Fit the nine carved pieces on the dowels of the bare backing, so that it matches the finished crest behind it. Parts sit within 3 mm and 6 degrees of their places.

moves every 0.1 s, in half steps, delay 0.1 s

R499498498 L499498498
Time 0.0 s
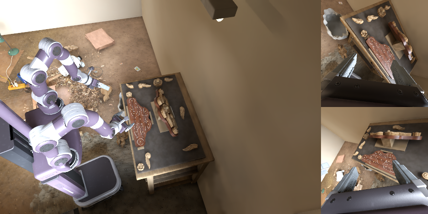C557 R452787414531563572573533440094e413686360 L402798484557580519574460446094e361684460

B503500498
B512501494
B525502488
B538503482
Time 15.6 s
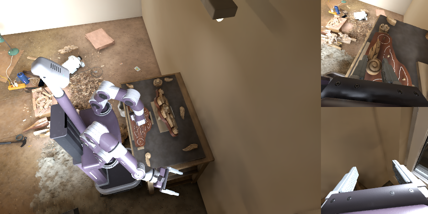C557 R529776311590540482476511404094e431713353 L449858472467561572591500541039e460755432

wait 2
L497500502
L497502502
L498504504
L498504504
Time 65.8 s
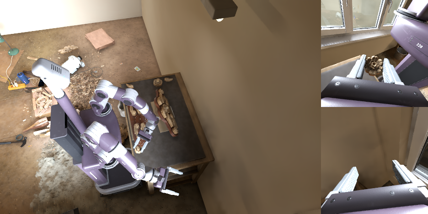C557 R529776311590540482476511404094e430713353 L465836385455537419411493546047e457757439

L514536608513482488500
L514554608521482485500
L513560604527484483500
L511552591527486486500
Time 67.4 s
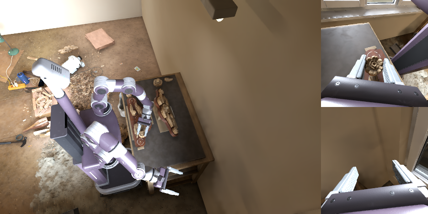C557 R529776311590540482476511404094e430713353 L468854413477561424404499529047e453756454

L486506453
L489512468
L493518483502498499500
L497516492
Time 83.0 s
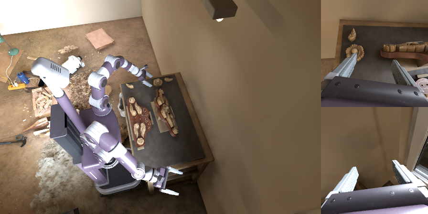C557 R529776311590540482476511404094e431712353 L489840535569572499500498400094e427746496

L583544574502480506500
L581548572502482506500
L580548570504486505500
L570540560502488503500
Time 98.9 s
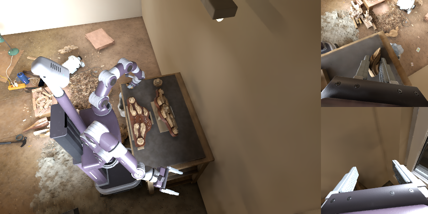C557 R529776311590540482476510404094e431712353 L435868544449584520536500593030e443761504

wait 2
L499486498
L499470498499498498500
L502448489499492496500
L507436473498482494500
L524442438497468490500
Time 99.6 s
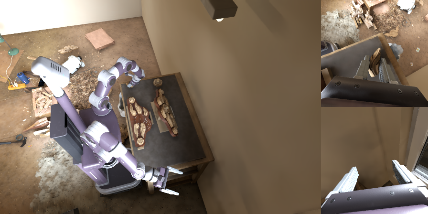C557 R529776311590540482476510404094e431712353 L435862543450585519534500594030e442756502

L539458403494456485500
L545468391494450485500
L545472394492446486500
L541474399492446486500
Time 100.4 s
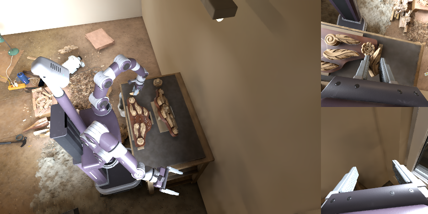C557 R529776311590540482476510404094e431712353 L452847505466592483464504593030e442737487

L534488421490444497500
L534492424490446497500
L534496424492444499500
L532500425491444501500
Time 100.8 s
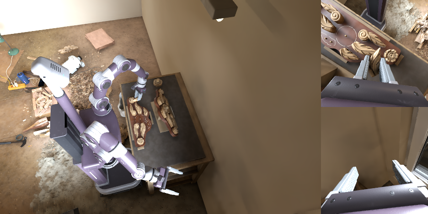C557 R529776311590540482476510404094e431712353 L459845491476592468435509575030e442736484

L533502427490444503500
L535506428488444504500
L533510429489446505500
L533514429490446507500
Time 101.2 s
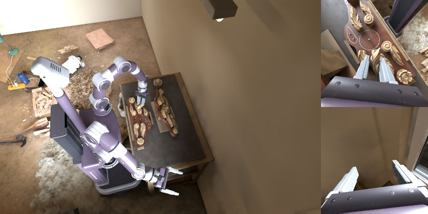C557 R529776311590540482476510404094e431712353 L467846474491589455408510539030e444736480

L533516427490446507500
L536518423489446508500
L537518422489448508500
L535518425491454509500
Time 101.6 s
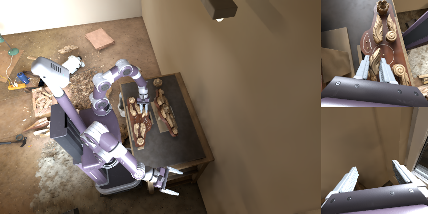C557 R529776311590540482476510404094e431712353 L475850458504585448400505501030e448738474

L528514433493462507500
L521508450494474505500
L512504469496486501500
L504502485497494500500
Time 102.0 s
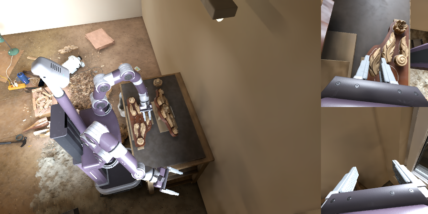C557 R529776311590540482476510404094e431712353 L480853447512584447402500479030e451740469

hold
hold
hold
hold
L500508500
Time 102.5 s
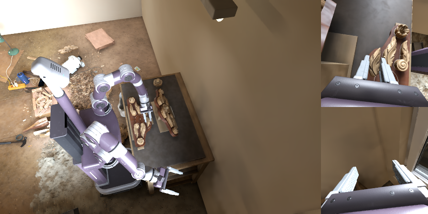C557 R529776311590540482476511404094e431712353 L481853445513583446403500476030e451740468

L500518500501498502500
L500522503
L500522503
L498516501
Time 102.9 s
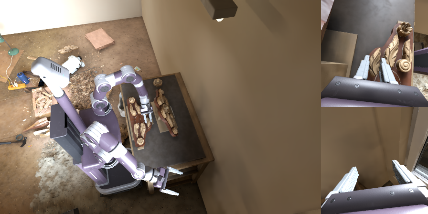C557 R529776311590540482476511404094e431712353 L481858445513584447403499476030e453744469

L498510501
hold
hold
hold
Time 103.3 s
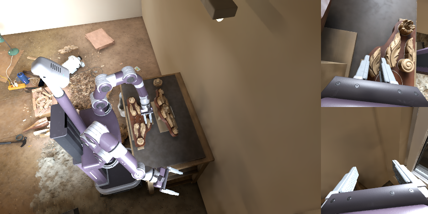C557 R529776311590540482476511404094e431712353 L481859446513584447403499475030e454745469

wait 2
L497500500503502500500
hold
L497502500
L497504500
L497504500
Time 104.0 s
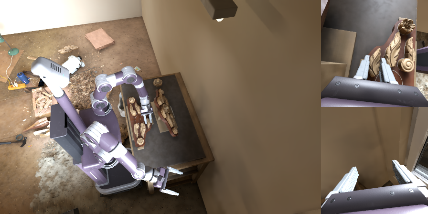C557 R529776311590540482476511404094e431712353 L481860445512584448403499476030e454745469

L498504501
L498506501
L497508500
L499510498
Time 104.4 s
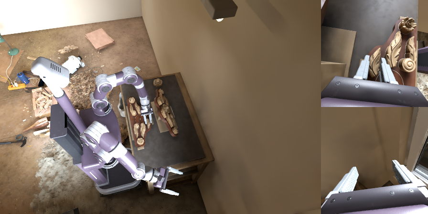C557 R529776311590540482476511404094e431712353 L481861445512584448403499476030e454746469

L500510500
L498508501
hold
L498498501
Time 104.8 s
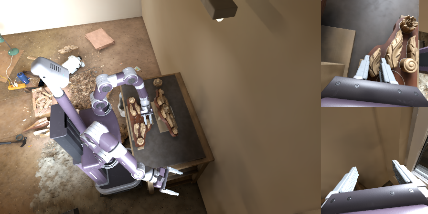C557 R529776311590540482476511404094e431712353 L481862445512584447403499476030e455748469

hold
hold
hold
hold
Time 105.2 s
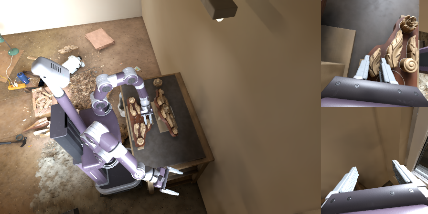C557 R529776311590540482476511404094e431712353 L481862445512584448403499476030e455747469

hold
L498500501500500500510
L498500501500500500506
hold
hold
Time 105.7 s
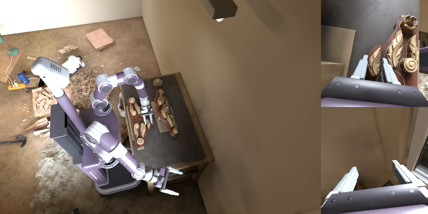C557 R529776311590540482476511404094e431712353 L481862446512584448403499476036e455748469

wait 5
L498498501
hold
hold
L497486500
L497470500
L497446500
L496426501
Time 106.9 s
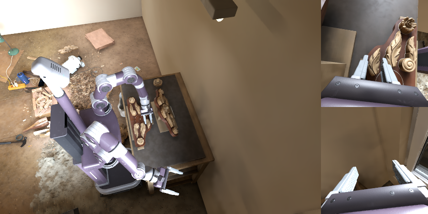C557 R529776311590540482476510404094e431712353 L481860446512584448403499476036e454745469

L497404502
L499388508499498498530
L502390530496488498500
L508402559495476496500
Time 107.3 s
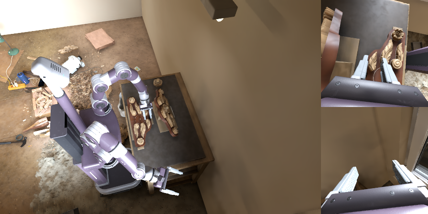C557 R529776311590540482476510404094e431712353 L481841446514584448403500475042e444730466

L514424588495466494500
L519446605494460492500
L520456614493454490500
L520460616493450490500
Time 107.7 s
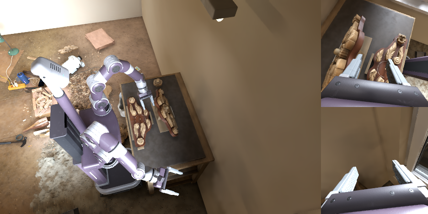C557 R529776311590540482476511404094e431712353 L484823466532581451413504450066e431721472

L517470613493448490500
L519480612495448489500
L518494610495448489500
L518506610495446489500
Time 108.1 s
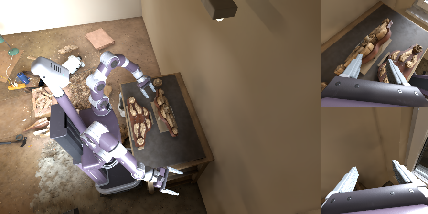C557 R529776311590540482476511404094e431712353 L487818486551576461434506425066e427721477

L516522612495444489500
L516538612495446489500
L515552610496448488500
L512560609496450488500
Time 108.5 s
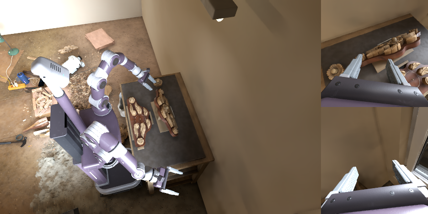C557 R529776311590540482476511404094e431712353 L491822509568570480467505406066e427727486

L511566608496454491500
L511570608496456491500
L510570603497458492500
L508568600498462494500
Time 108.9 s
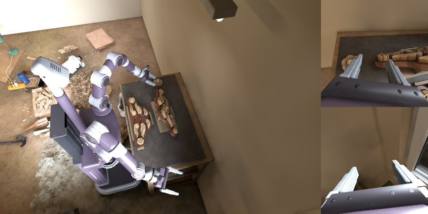C557 R529776311590540482476511404094e431712353 L494836531576565501499502400066e430741498

L506556587498470494500
L505542573501478494500
L503528552500484497500
L501514532502490499500
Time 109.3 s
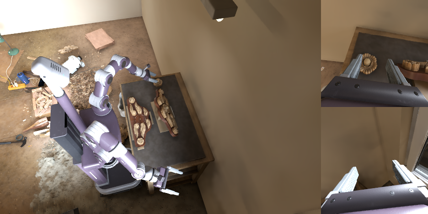C557 R529776311590540482476510404094e431712353 L496849551577562517522500402066e433757508

L499504513
hold
hold
hold
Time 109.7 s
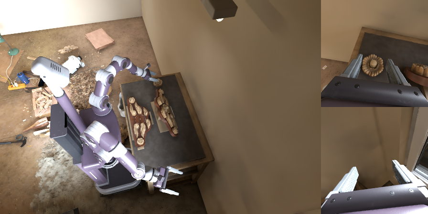C557 R529776311590540482476510404094e431712353 L496851554576562519525500403066e433759508

hold
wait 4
L510506500
L518516502
L524530502
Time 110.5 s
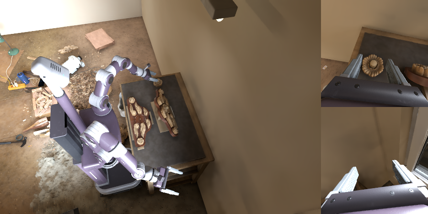C557 R529776311590540482476510404094e431712353 L497851554576561520525500403066e433759508

L521538502
L513538501
L504530499
L499516498
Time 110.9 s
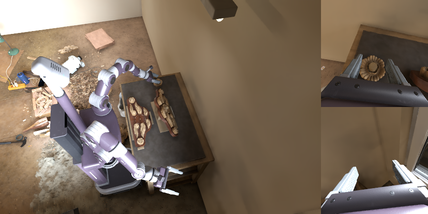C557 R529776311590540482476510404094e431712353 L502859555576562519525500403066e437767509

L499506498
hold
hold
hold
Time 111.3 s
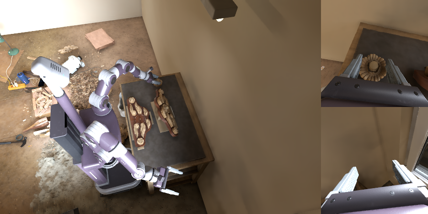C557 R529776311590540482476510404094e431712353 L502861555576561520525500403066e437769510

L496498498500500500460
L496498498500500500460
L499498498500500500460
L499498498500500500474
